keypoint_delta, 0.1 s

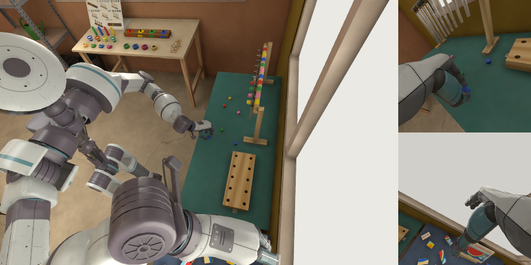R 6 508 48, 0 100 0, 97 0 -26, 119, tips 21 -14 152, 30 130 154, 6 130 155. L -90 1174 727, 13 99 -8, -78 5 -62, 6, tips 21 -39 153, 24 -76 154, 9 -54 85. Base. Camera 1253, -11 83 54, 99 13 0

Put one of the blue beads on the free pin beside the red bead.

R500500501500500500500501500t500500500 L518472554548487478537486473t501491498i501508498m500500497 B500500500
